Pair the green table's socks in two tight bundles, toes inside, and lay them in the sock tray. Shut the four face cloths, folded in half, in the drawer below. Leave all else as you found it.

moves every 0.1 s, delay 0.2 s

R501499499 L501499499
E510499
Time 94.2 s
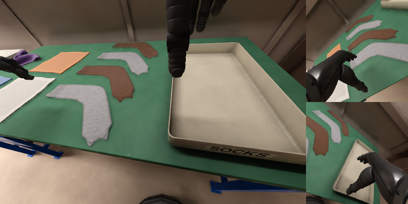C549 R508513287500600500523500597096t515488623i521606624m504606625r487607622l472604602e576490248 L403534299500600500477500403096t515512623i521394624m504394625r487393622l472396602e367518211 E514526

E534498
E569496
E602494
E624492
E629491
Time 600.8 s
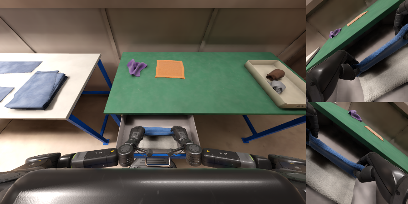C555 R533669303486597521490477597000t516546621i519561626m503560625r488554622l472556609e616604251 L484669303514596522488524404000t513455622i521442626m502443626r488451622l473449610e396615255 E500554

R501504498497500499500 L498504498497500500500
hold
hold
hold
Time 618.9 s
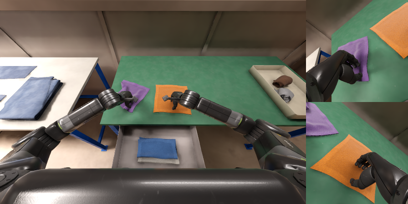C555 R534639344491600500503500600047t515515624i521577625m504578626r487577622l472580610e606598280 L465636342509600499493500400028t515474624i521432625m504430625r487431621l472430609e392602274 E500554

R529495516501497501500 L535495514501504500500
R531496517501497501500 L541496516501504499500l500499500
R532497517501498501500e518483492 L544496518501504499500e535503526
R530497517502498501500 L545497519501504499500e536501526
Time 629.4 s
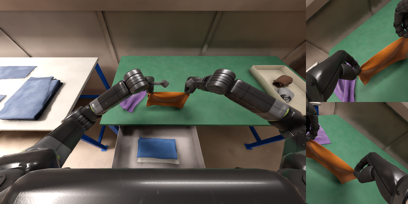C555 R547611343488599504491495599000t516543622i516559625m504557625r488552622l473554610e622579275 L498612344512599504486506401000t518456622i516441626m504443625r487449622l472447609e421602296 E500554

R473498470 L473499469500499500500
R479499476500499500500 L479500476
R488499487 L488499486e487498492
R496500495
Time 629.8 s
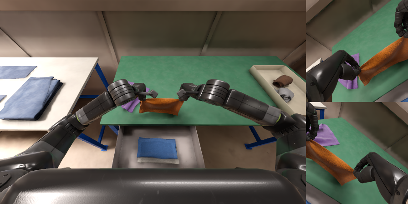C555 R537611331487599505490493599000t516543622i516559625m504557625r488552622l473554610e618584278 L487611332513599505486507401000t518456622i516441626m504443625r487449622l472447609e410604289 E500554

hold
hold
hold
hold
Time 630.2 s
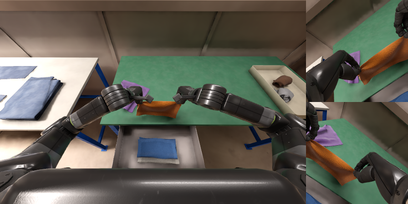C555 R534611328487599505489494599000t516543622i516559625m504557625r488552622l473554610e616585279 L484612328513599505487507401000t518456622i516441626m504443625r487449622l472447609e407604287 E500554

hold
hold
B497500500
B487500500
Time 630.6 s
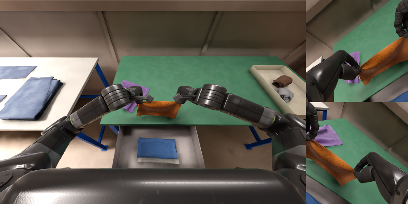C555 R534611328487599505489494599000t516543622i516559625m504557625r488552622l473554610e616585279 L484612328512599505487507401000t518456622i516441626m504443625r487449622l472447609e407604287 E500554

B472500500
L500498495501500500500 B459500499
B455500499
B461500500
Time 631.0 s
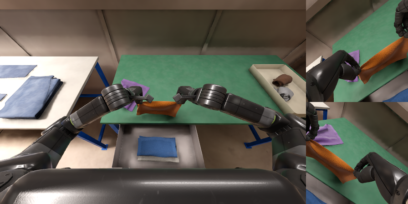C556 R534612327487599504489494599000t516543622i516559625m504557625r488552622l473554610e616585276 L484612327512599504487506401000t518456622i516441626m504443625r487449622l472447609e407604284 E500554

B475500500
R499502507
hold
hold
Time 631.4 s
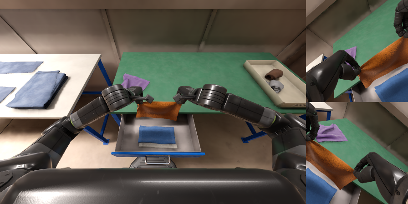C554 R534611329487599506489493599000t516543622i516559625m504557625r488552622l473554610e616585282 L484611329512599506487508401000t518456622i516441626m504443625r487449622l472447609e407604290 E500554

hold
hold
hold
hold
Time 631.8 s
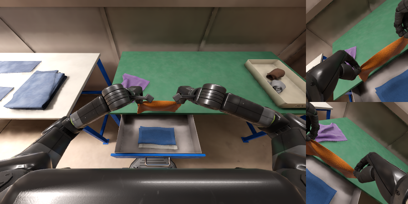C555 R534612328487599504489494599000t516543622i516559625m504557625r488552622l473554610e616585277 L484612328512599505487507401000t518456622i516441626m504443625r487449622l472447609e407604285 E500554

hold
hold
hold
hold
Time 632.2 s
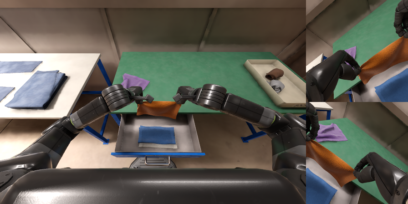C555 R534611328487599505489494599000t516543622i516559625m504557625r488552622l473554610e616585279 L484612328512599506487507401000t518456622i516441626m504443625r487449622l472447609e407604287 E500554

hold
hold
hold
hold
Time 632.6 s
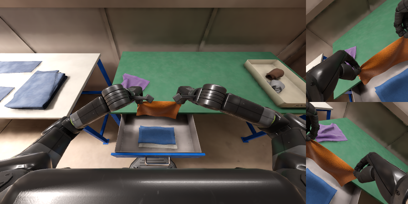C555 R534611328487599505489494599000t516543622i516559625m504557625r488552622l473554610e616585279 L484612328512599505487507401000t518456622i516441626m504443625r487449622l472447609e407604287 E500554

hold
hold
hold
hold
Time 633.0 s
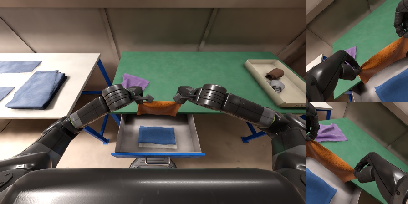C555 R534611328487599505489494599000t516543622i516559625m504557625r488552622l473554610e616585279 L484612328512599505487507401000t518456622i516441626m504443625r487449622l472447609e407604287 E500554

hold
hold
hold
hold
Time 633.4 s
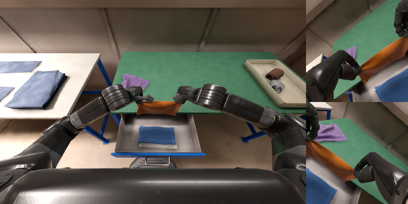C555 R534611328487599505489494599000t516543622i516559625m504557625r488552622l473554610e616585279 L484612328512599505487507401000t518456622i516441626m504443625r487449622l472447609e407604287 E500554

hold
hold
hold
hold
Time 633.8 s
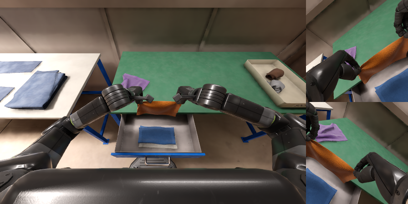C555 R534611328487599505489494599000t516543622i516559625m504557625r488552622l473554610e616585279 L484612328512599505487507401000t518456622i516441626m504443625r487449622l472447609e407604287 E500554

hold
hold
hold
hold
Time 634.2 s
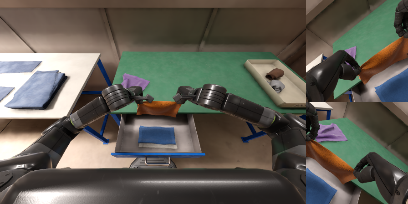C555 R534611328487599505489494599000t516543622i516559625m504557625r488552622l473554610e616585279 L484612328512599505487507401000t518456622i516441626m504443625r487449622l472447609e407604287 E500554

R499503496501500500500 L499503496501500500500
R498508493502500500500 L498508493
R498515489503500500500 L497515489502500500500
R497519487504500500500 L497519487503500500500
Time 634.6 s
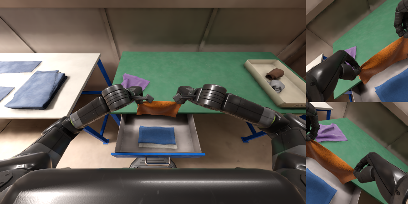C555 R534612328487599505489493599000t516543622i516559625m504557625r488552622l473554610e616585278 L484612328512599506487507401000t518456622i516441626m504443625r487449622l472447609e407604286 E500554

R497523488504500500500 L498522488504500500500
R498524490504500499500 L498523491505500500500
R499525495507500499500 L498524495507499500500
R500525497509500500500 L499525497509499500500
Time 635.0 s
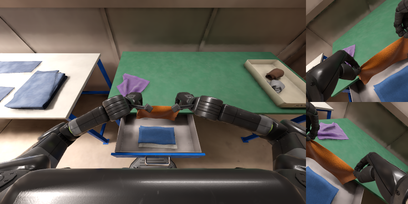C555 R533619324487599510489489599000t516544622i516559625m504557625r488552622l473554610e617589274 L483619324512599509487511401000t518456622i516441626m504443625r487449622l472447609e404607280 E500554

R500526498511500500500 L499527498511500500500
R500526499512500500500 L500527498512500500500
R499526499513500500500t503526486 L499526499513500500500e491505476
R499525500514500500500 L500525500513500500500e493505478
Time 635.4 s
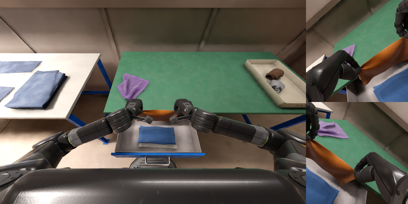C555 R533628323488597520489479597000t516544622i516559625m504557625r488552622l473554610e618594267 L483628323512597520487521403000t518455622i516441626m504443625r487449622l472447609e400611271 E500554

R499523502514500500500 L499523502514500500500e495505480
R500523503514500500500 L499523503513500500500
R500522503513500500500l500499500e496511487 L500522503513500499500m500511495
R500523501511500500500r500499500 L500523501511500499500
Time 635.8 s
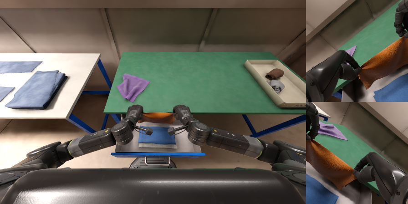C555 R533638324488592537489462592000t516544622i516559625m504557625r488552622l473554610e617600259 L483638324512592536487537408000t518455622i516441626m504443626r487449622l472447609e398613263 E500554

R500522497507500500500 L500523497507500500500l500501500
R500522492 L500522492i504522491
R500518486499500500500 L500518486499500500500
R500514482496500500500 L500514481497500500500
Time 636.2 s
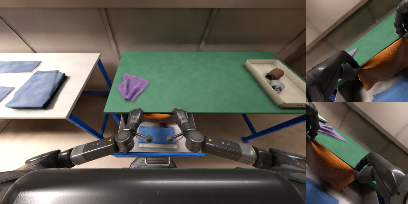C555 R533647324488586549488450586000t517544622i516560626m504557625r488551622l473553610e616603254 L483647325513586549487550414000t518455622i516441626m504443626r487449622l472447609e398615256 E500554

R500508481496500500500 L499508482496500500500t498473485m501510495r500501500
R500503485497500500500 L499504485497500500500t502483490i494517492
R499501491 L499501491498500500500t503488493i495511495l500501500
Lt503488493e499499501
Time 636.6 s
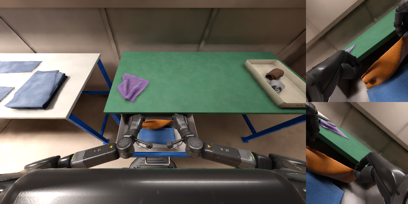C555 R533652318488588547488452587000t517544622i516560626m504557625r488551622l473553610e616605251 L483652318512588547487548413000t516442616i525451623m504451622r487450622l472448609e398617252 E500554

Li497512495r500499500l500499500
R500500501 Li498514494
L500500501
Lt504493495i499511495m500503499
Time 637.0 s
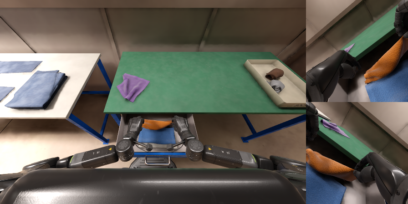C555 R533653316488588546488453588000t517544622i516560626m504557625r488551622l473553610e616605250 L483653316512588545487547413000t514441616i521449624m504450622r487450622l472448609e397616251 E500554

Lt503500499i501507498m501501500
Lt502508503i502502501m501499502
Lt500515505i501497503m500496503
L500500501t499515505i501496502m499495503r500499500l500499500
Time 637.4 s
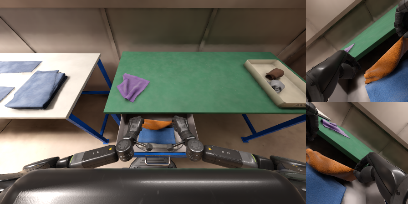C555 R533653316488588546488453588000t517544622i516560626m504557625r488551622l473553610e616605249 L483653316512588545487547412000t514442616i522450624m503450623r487449622l472447609e397616251 E500554

L500502502499500500500t498521505i502492503m499488503r500492500l499492501
L500505503t498530505i501483503m498481503r500487500l499485501
L500506503498500500500t498534504i501484502m499482502r500484500l501486500
L500506503498500500500t500520501i500485501m501487500r501490499l501490499
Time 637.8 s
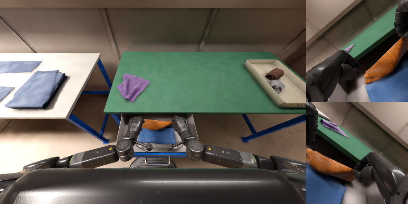C555 R533653316488588546488453588000t517544622i516560626m504557625r488551622l473553610e616605249 L483653316512589545487546412000t514447616i523448626m503450624r487447622l472445610e397616251 E500554

L500505503498500500500t501508501i499491500r500491500l501492499
L500506504498500500500i499493499r500494500l500494500
L501506504498500500500t501500502i499494498
L501505504498500500500
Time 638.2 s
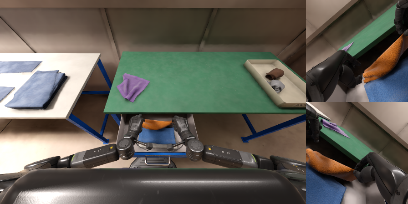C555 R533653316488588546488453588000t517544622i516560626m504557625r488551622l473553610e616605249 L483655317512590543487544411033t513479621i523433629m503429626r488431621l472429609e398616252 E500554

L500505503498500500500i499497498
L499505504i499499499
L500506504498500500500m500500499
L500505504t501499501i499500499
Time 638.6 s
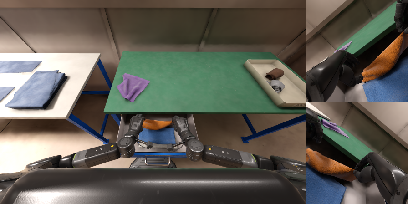C555 R533653316488588546488453588000t517544622i516560626m504557625r488551622l473553610e616605249 L483658318512591541487542410037t514479623i522427627m504428626r487427622l472425610e398617253 E500554

L500505504498500499500
L500505504498500500500
L500506504498500500500
L500506503498500500500
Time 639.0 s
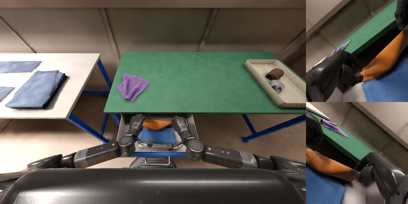C555 R533653316488588546488453588000t517544622i516560626m504557625r488551622l473553610e616605249 L483660319512591539487540409036t514479624i521427626m504428625r487427622l472425610e399617253 E500554

L500505503
L500505504498500500500
L500506504
L500506503
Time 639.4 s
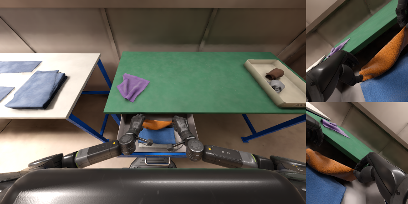C555 R533653316488588546488453588000t517544622i516560626m504557625r488551622l473553610e616605249 L484662320512592537487538408036t515478624i521427625m504428625r487427622l472425610e400617254 E500554

L501505503499500500500
L500505503
L500506503498500500500
L500506503
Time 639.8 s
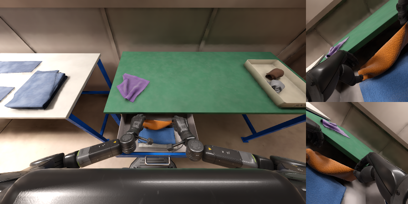C555 R533653316488588546488453588000t517544622i516560626m504557625r488551622l473553610e616605249 L484665321512593535487537408036t515478624i521427625m504428625r487427622l472425610e400618255 E500554

L500506503e501499505
L500506503499500500500
L499506503
L500506503498500500500m501499500
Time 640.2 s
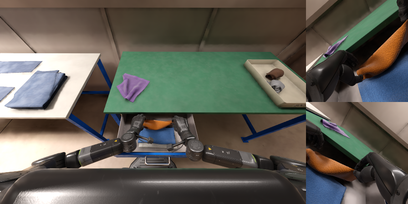C555 R533653316488588546488453588000t517544622i516560626m504557625r488551622l473553610e616605249 L484667322512593534487535407036t515478624i521427625m504428625r487427622l472425610e401618256 E500554

L500506502
L500506502
L500505502499500500500
L500504502
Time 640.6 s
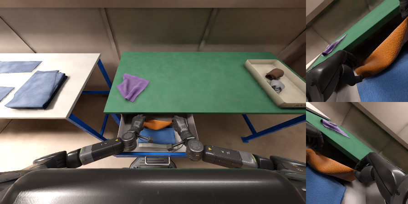C555 R533653316488588546488453588000t517544622i516560626m504557625r488551622l473553610e616605249 L484669323512594532487533407036t515478624i521427625m504427625r487427622l472425610e402618257 E500554

hold
hold
L500499500
hold
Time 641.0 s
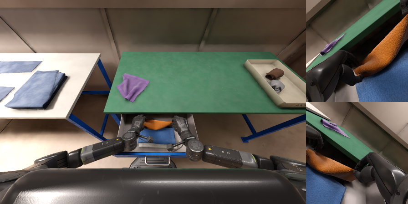C555 R533653316488588546488453588000t517544622i516560626m504557625r488551622l473553610e616605249 L484671323512594531487533406036t515478624i521427625m505427625r487427622l472425610e402618257 E500554

L500500500499500500500t500495500i500505500m499505500r500505500l500504500
L500501501498500500500
L500501501497500500500t500499500i500502500m500501500r500505500l501505500
L500502502497500499500t501495499i500503500m500501500r500505500l501506500
L500502501497500499500t501490498i500505499m500502500
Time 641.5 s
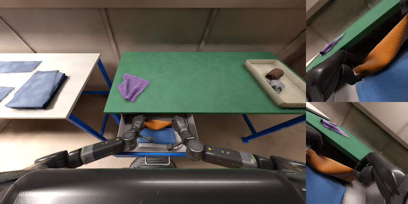C555 R533653316488588546488453588000t517544622i516560626m504557625r488551622l473553610e616605249 L484671323512595530487531406028t515474624i521432625m504432625r488431622l472429610e402618257 E500554

L500502501497500500500t501487497i500507498m500504499r500503500
L500501501497500500500t501482494i500510497m500506498r500502500l500502500
L500501501497500500500t502475490i500514496m500508498r500503500l500502500
L500502501497500500500t503478490i500513496m500508498l500502500
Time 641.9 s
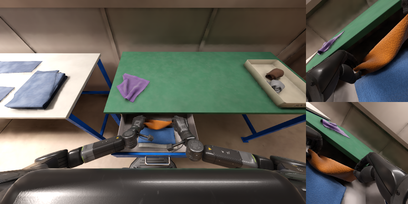C555 R533653316488588546488453588000t517544622i516560626m504557625r488551622l473553610e616605249 L484672323513596526487528405013t516464622i521438624m504434624r488436622l473434610e402618258 E500554

L500502501497500500500t502482492r500503500l500503500
L500502502t502484493i499512496m501506498r500503500l500504500
L499502502498500500500t501488495i499511497m501504499r500503500
L500501502498500500500t500492497i499509498m500504500r500503500l500503500
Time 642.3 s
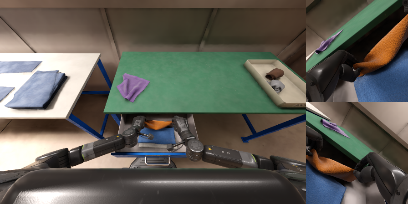C555 R533653316488588546488453588000t517544622i516560626m504557625r488551622l473553610e616605249 L484673323513597522487524404002t517456620i521440624m504439624r488439622l473437610e403618259 E500554

Lt500495498i499508498m500503500
Lt500498500i500506499m500502500r500502500l500502500
L499500500t499500501i500504499m500501500r500502500
Lt499502501i500503499
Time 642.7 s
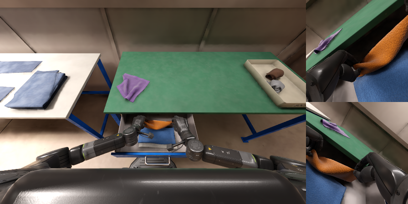C555 R533653316488588546488453588000t517544622i516560626m504557625r488551622l473553610e616605249 L485673324513597521487522403003t517458622i521440625m504440625r488443622l473441610e403618260 E500554

Lt499502501i500503499l500501500
Lt499502501i500502500r500501500
L500501501t499502501i500501500
hold
Lt500501500r500501500l500501500
L500500501t500501500
hold
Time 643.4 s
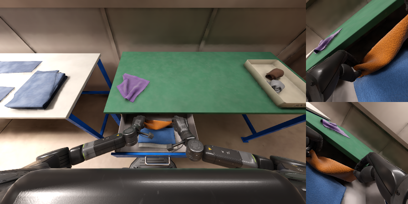C555 R533653316488588546488453588000t517544622i516560626m504557625r488551622l473553610e616605249 L485674324513597521487522403007t515463624i521441625m504441625r488446622l472443610e403618260 E500554

hold
Lt500494499i500503499m500501500
Lt502483494i499509497m500504499
Lt503473487i499515494m500507497
Lt504471485i499517493m500509496l500501500
hold
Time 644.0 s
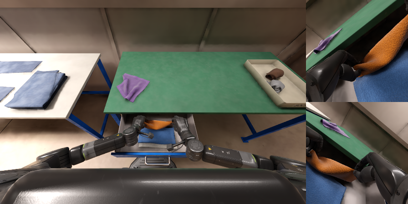C555 R533653316488588546488453588000t517544622i516560626m504557625r488551622l473553610e616605249 L485674324513597521487522403003t515460623i521442625m504442625r488446622l472444610e403618260 E500554

Li499517493r500501500
Lt504473486i499518493
Lm501508497r500501500l500501500
hold
Lt503472485r500501500
Li497519492l500501500
Lm501508497r500501500
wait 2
R499499501 L499496500501500500500t503471485
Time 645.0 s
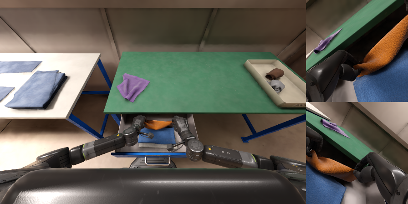C555 R533653316488588546488453588000t517544622i516560626m504557625r488551622l473553610e616605249 L485674324513597521487522403000t516458623i522443625m504444624r488448622l472446610e403618260 E500554

R500498502 L498491499503500500500
R500497503501500500500 L497485498506500500500
R500496504 L498480498508500500500r500501500l500501500
R500495505 L498477498509500500500i498520492e494498495
R500494507501500500500 L498477498509499500500m501508496e494498496
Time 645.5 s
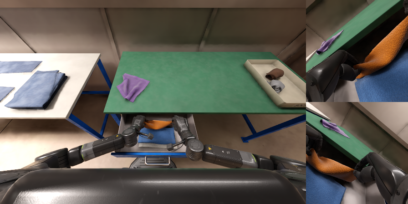C555 R533652316488588546488453587000t517544622i516560626m504557625r488551622l473553610e616605250 L484671323513596524487526404000t516458623i522442625m504444625r488448622l472446610e402617259 E500554

R501493508 L497477498509499500500
R500492508 L498477499508500500500m500509496
R500491509 L498477499508500500500
R500490509 L498477499508500500500t504471484
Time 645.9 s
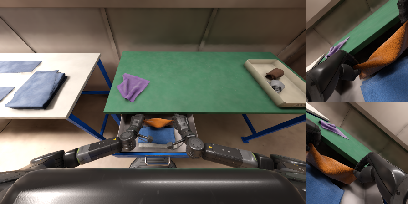C555 R533650318488587547488452587000t517544622i516560626m504557625r488551622l473553610e616604251 L483662323512593536488537408000t516458623i520442626m505444624r488449622l472447610e400617257 E500554

R500491509 L499481499506500500500
R500492507 L499485500505500500500
R500495505 L499492501
hold
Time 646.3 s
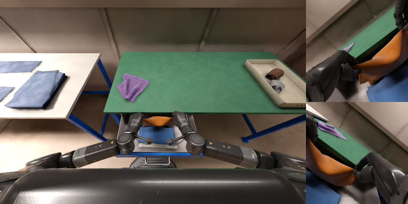C555 R533647321488587547488452587000t517544622i516560626m504557625r488551622l473553610e616603253 L483653323512589545488546412000t515458623i520442626m503445624r488449622l472447610e398616255 E500554

hold
R500500500
hold
hold
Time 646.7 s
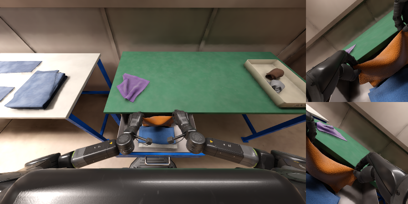C555 R533646322488587547488452587000t517544622i516560626m504557625r488551622l473553610e616603253 L482651323512588547488548413000t515458623i520442626m503445624r488449622l472447610e398616254 E500554

hold
hold
R500495502497500500500 L500495501498500500500
R500490502494500500500 L500490502494500500500
R500482504490501500500 L500482504490500500500
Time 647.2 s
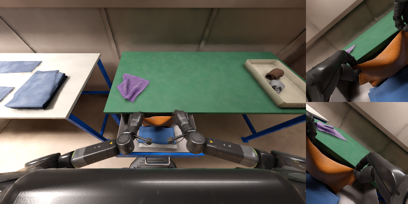C555 R533646322488587547488452587000t517544622i516560626m504557625r488551622l473553610e616603253 L482651323512588547488548413000t515458623i520442626m503445624r488449622l472447610e398616254 E500554

R500478505487501500500 L500477505487500500500e499492523
R500473507486500500500t503526486 L500473506486500500500e501490527
R500471507486499500500 L500471507486500501500
R500468507486500500500 L500468508486500500500
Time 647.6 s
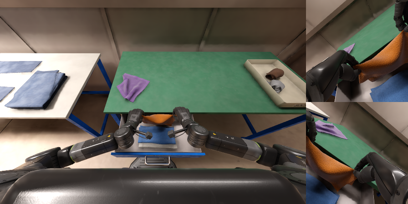C555 R534639323488593535489464593000t516544622i516559625m504557625r488551622l473553610e617600257 L483645323512593535488536408000t515458623i520442626m503445624r488449622l472447610e398614259 E500554

R500464508487500500500e499482530 L500464509487501500500t504470484
R499460510488500500500i504478492e498481532 L500460510488501500500
R499459512489500500500e496480532 L500459511489500500500i500521491
R499462513489500500500i500478491m500490495 L500463513489500500500r500501500l500501500
